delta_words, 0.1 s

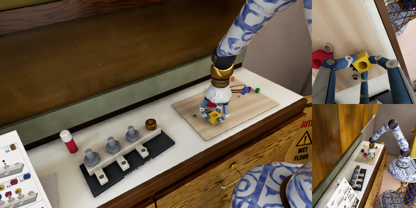R 186 523 561, 0 100 0, -55 0 -84, 34, tips 0 -28 145, 17 10 145, -23 14 145. Base. Camera 562, -6 62 78, 100 9 0

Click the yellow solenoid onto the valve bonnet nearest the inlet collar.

R up 11 tipaway 0 close 15t500527486i470483478m532480479 B500500500
